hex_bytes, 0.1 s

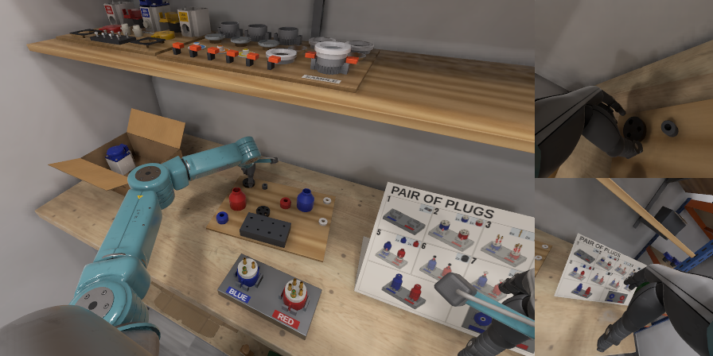R 266 326 122, 1 99 14, 80 -10 60, 96, tips 15 -12 123, 21 106 124, 4 106 125. L -72 628 741, 0 100 0, 25 0 -97, 38, tips 15 -10 124, 16 -84 126, 7 -44 74. Base. Camera 668, 0 65 76, 100 0 0

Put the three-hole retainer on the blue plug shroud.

80080080080080080000080080080080080080080080080080380082E800800800B068007EE800800813800800800800800800800
